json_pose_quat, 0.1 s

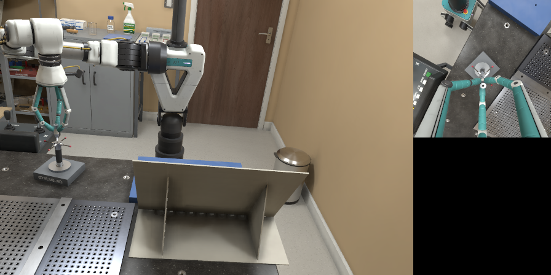R 438 -406 177, 0 0 -100, 100 -8 0, 8, tips 0 -9 199, 10 6 199, -9 6 199. Base. Camera 1461 -139 680, -87 19 -45, 15 98 11
{"arm": {"position": [0.438, -0.406, 0.177], "rotation": [0.003, 0.735, 0.678, 0.000], "gripper": 0.008, "thumb": [0.000, -0.009, 0.199], "index": [0.010, 0.006, 0.199], "middle": [-0.009, 0.006, 0.199]}, "base": [0.000, 0.000, 0.000]}

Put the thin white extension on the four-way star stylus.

{"arm": {"position": [0.438, -0.406, 0.174], "gripper": 0.000, "thumb": [0.000, -0.003, 0.197], "index": [-0.005, 0.000, 0.193], "middle": [0.005, 0.002, 0.194]}}
